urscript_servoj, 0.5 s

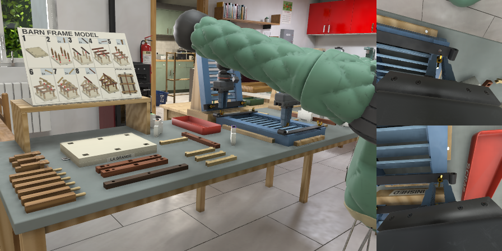R joints 101 53 -100 90 -84 88 -139, 854 -386 103, 0 0 -100, 7 100 0, 21. L joints 107 -2 -100 108 103 -75 93, 493 -292 88, 0 0 -100, 24 97 0, 14. Torso joints 536. Base. Camera 12 930 364, 61 -76 -23, -78 -63 3
servoj([1.7691, 0.9197, -1.7537, 1.5766, -1.4632, 1.5430, -2.4270]) # right
rq_move(207) # right
servoj([1.8719, -0.0329, -1.7378, 1.8872, 1.7967, -1.3158, 1.6257]) # left
rq_move(223) # left
set_torso([0.536])
set_base([0.000, 0.000, 0.0000])

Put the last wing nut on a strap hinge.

servoj([1.8666, -0.0390, -1.7434, 1.9150, 1.7825, -1.3045, 1.6597]) # left
rq_move(255) # left
set_base([0.000, 0.000, 0.0004])
